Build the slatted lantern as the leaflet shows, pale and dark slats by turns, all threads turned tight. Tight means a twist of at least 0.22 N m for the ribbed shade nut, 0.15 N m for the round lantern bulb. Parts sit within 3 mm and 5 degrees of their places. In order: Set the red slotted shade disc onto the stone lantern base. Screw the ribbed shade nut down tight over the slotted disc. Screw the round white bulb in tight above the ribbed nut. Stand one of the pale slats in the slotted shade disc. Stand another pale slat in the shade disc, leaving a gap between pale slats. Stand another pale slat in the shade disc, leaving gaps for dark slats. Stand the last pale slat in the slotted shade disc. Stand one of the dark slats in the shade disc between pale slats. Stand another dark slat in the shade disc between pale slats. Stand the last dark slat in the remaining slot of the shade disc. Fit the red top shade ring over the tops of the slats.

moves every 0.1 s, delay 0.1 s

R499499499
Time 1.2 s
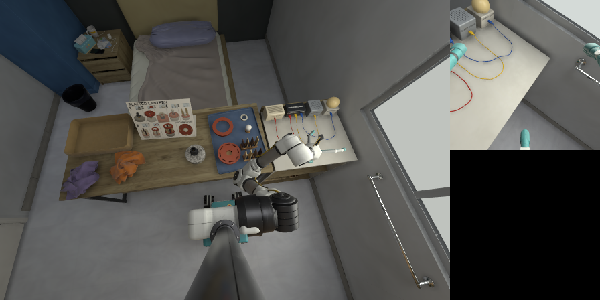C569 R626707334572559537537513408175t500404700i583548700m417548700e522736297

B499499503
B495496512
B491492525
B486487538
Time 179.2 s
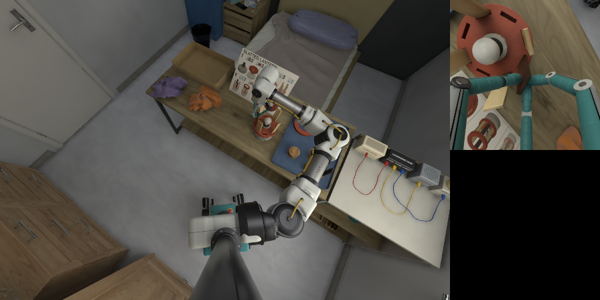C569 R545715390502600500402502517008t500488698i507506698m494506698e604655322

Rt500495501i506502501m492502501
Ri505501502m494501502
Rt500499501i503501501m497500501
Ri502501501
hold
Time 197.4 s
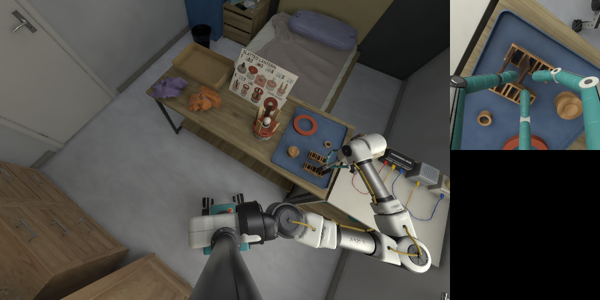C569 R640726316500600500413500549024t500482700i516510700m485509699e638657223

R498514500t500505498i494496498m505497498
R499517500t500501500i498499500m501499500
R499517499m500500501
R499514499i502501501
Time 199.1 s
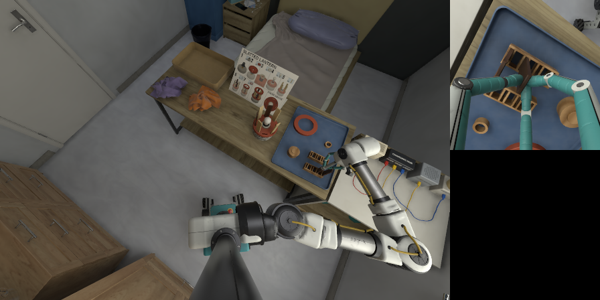C569 R640733315500600500413500549001t500491698i504505697m496504698e638656223

Rm522485488
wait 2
R499492499
R499484499
R499468500e500502500
R498453501501502499500e500503501
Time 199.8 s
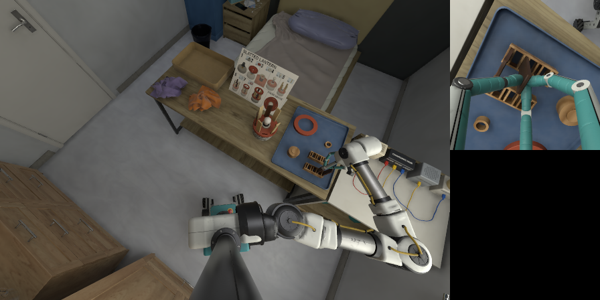C569 R640730315500600500413500549001t500491698i504505697m496504698e638656223

R494441504503505496500e501503504
R490434509506510493500e502502507
R485434515509514491500
R481440521511517491500
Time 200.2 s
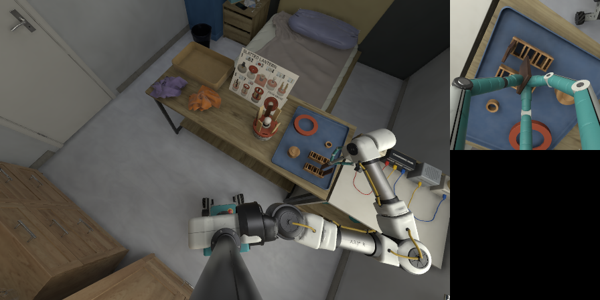C569 R638711317505600505416502555001t500491698i504505697m496504698e638657223

R476447528513518491500
R470453534514518492500
R464459538514519495500e506497538
R459464542514519499500
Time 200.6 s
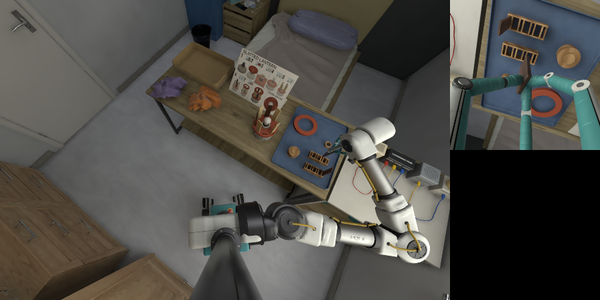C569 R630693330518597518431499573001t500491698i504505697m496504698e640655234

R454469545512519503500
R451473546510518506500
R447477544508518509500
R445481542507518510500
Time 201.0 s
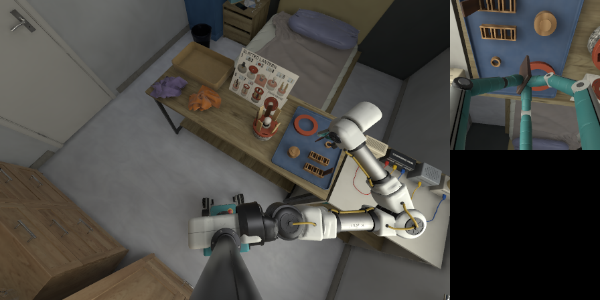C569 R617683343519595526446488584001t500491698i504505697m496504698e641653248

R442484540506518510500
R440486537505518510500
R438486535503518511500
R438486532501518512500e481487555
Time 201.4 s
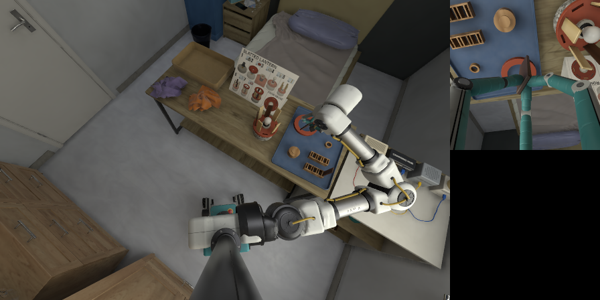C569 R595678358513595528470477592001t500491698i504505697m496504698e637648273

R438486529496518513500e476483557
R439486527492518512500
R440488524488518511500
R442494521487518509500e467479550
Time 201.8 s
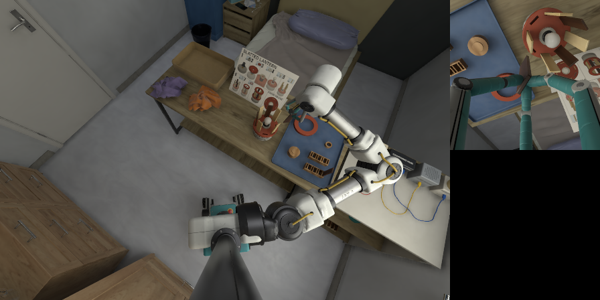C569 R577675366506598521490480597001t500491698i504505697m496505698e631644289

R452511516487518507500e472486539
R464531511487516505500e480497527
R479551505490512503500e492513514
R491563503494507502500e502520503
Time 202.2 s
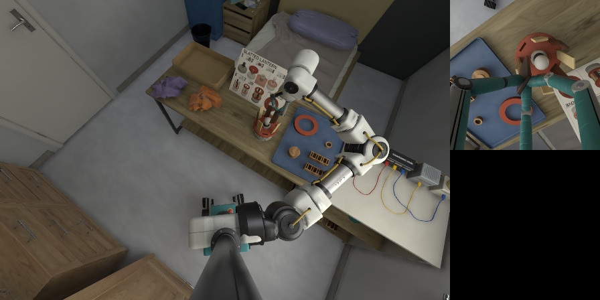C569 R561682370501600503512497599001t500491698i504505697m496505698e620640305

R497565500
R500560498t500520492
R499547498500500501500
R499533499
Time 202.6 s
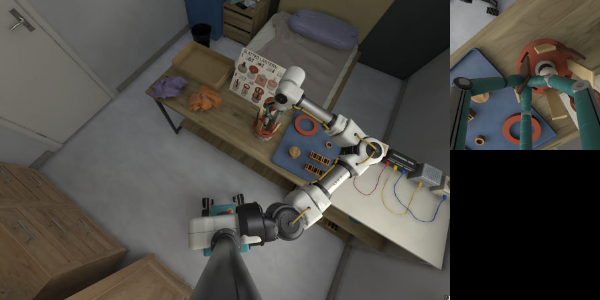C569 R561700370500600500515500599001t500491698i504505697m496505698e621645304

R498517498500500500500
R498507498t500519492
hold
R499499499
